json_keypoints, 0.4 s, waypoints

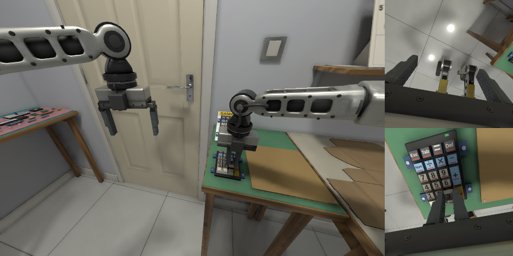R 459 -136 41, 0 0 -100, -24 -97 0, 15. L 447 164 172, 0 0 -100, 0 -100 0, 110. Base. Camera 131 0 354, 88 0 -48, 0 -100 0
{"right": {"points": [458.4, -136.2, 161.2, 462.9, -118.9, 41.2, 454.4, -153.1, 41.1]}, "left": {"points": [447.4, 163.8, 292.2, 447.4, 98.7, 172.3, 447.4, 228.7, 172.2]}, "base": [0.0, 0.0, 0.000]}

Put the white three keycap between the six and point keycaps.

{"right": {"points": [458.9, -136.0, 151.9, 461.5, -126.1, 31.9, 456.8, -145.5, 31.9]}, "left": {"points": [447.5, 164.0, 292.1, 447.5, 98.9, 172.2, 447.4, 228.9, 172.0]}, "base": [0.1, 0.1, 0.000]}
